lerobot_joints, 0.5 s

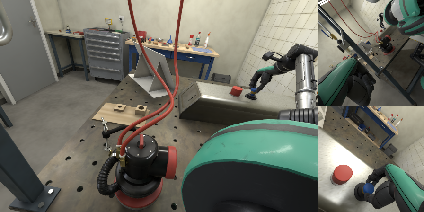R joints -44 72 107 48 55 -82 -19, 134 -876 197, 1 0 -100, 60 -80 1, 21, tips 14 26 124, 25 63 126, 5 63 125, -10 43 56, -22 42 51. L joints 56 109 -46 111 -16 77 94, 346 317 217, 5 -42 -91, -9 90 -42, 0, tips 21 -44 80, 17 -47 124, 6 -44 74, -10 -40 66, -22 -38 60. Torso joints 224. Base. Head -50 28. Camera 124 -68 444, 49 -68 -55, -76 -64 11
{"right_j1.pos": -44.2, "right_j2.pos": 71.7, "right_j3.pos": 107.2, "right_j4.pos": 48.3, "right_j5.pos": 54.7, "right_j6.pos": -82.1, "right_j7.pos": -18.5, "right_grip.pos": 22, "right_thumb_x.pos": 13.9, "right_thumb_y.pos": 26.5, "right_thumb_z.pos": 124.1, "right_index_x.pos": 24.6, "right_index_y.pos": 62.6, "right_index_z.pos": 126.3, "right_middle_x.pos": 5.1, "right_middle_y.pos": 62.7, "right_middle_z.pos": 124.8, "right_ring_x.pos": -9.9, "right_ring_y.pos": 43.4, "right_ring_z.pos": 55.7, "right_little_x.pos": -22.0, "right_little_y.pos": 41.9, "right_little_z.pos": 50.7, "left_j1.pos": 55.6, "left_j2.pos": 108.9, "left_j3.pos": -46.0, "left_j4.pos": 111.2, "left_j5.pos": -15.5, "left_j6.pos": 77.1, "left_j7.pos": 94.0, "left_grip.pos": 0, "left_thumb_x.pos": 20.7, "left_thumb_y.pos": -44.0, "left_thumb_z.pos": 80.2, "left_index_x.pos": 17.3, "left_index_y.pos": -47.1, "left_index_z.pos": 124.3, "left_middle_x.pos": 6.0, "left_middle_y.pos": -43.6, "left_middle_z.pos": 74.0, "left_ring_x.pos": -10.4, "left_ring_y.pos": -40.0, "left_ring_z.pos": 66.1, "left_little_x.pos": -21.9, "left_little_y.pos": -38.3, "left_little_z.pos": 59.9, "t1.pos": 224.0, "forward.pos": 0.0, "left.pos": 0.0, "turn_left.pos": 0.0, "pan.pos": -50.0, "tilt.pos": 27.9}

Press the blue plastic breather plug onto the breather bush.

{"right_j1.pos": -43.9, "right_j2.pos": 73.0, "right_j3.pos": 110.5, "right_j4.pos": 45.6, "right_j5.pos": 54.2, "right_j6.pos": -83.3, "right_j7.pos": -19.4, "right_grip.pos": 6, "right_thumb_x.pos": 18.5, "right_thumb_y.pos": 61.3, "right_thumb_z.pos": 110.2, "right_index_x.pos": 20.5, "right_index_y.pos": 41.6, "right_index_z.pos": 117.8, "right_middle_x.pos": 5.1, "right_middle_y.pos": 47.3, "right_middle_z.pos": 117.9, "right_ring_x.pos": -10.0, "right_ring_y.pos": 43.6, "right_ring_z.pos": 55.6, "right_little_x.pos": -21.2, "right_little_y.pos": 41.0, "right_little_z.pos": 51.3, "left_j1.pos": 55.7, "left_j2.pos": 108.9, "left_j3.pos": -46.0, "left_j4.pos": 111.1, "left_j5.pos": -15.4, "left_j6.pos": 77.2, "left_j7.pos": 94.0, "left_grip.pos": 0, "left_thumb_x.pos": 20.7, "left_thumb_y.pos": -44.0, "left_thumb_z.pos": 80.1, "left_index_x.pos": 16.9, "left_index_y.pos": -48.4, "left_index_z.pos": 125.0, "left_middle_x.pos": 6.0, "left_middle_y.pos": -42.9, "left_middle_z.pos": 73.3, "left_ring_x.pos": -10.5, "left_ring_y.pos": -40.1, "left_ring_z.pos": 66.1, "left_little_x.pos": -22.1, "left_little_y.pos": -38.7, "left_little_z.pos": 60.3, "t1.pos": 223.8, "forward.pos": 0.0, "left.pos": 0.0, "turn_left.pos": 0.0, "pan.pos": -49.9, "tilt.pos": 28.0}
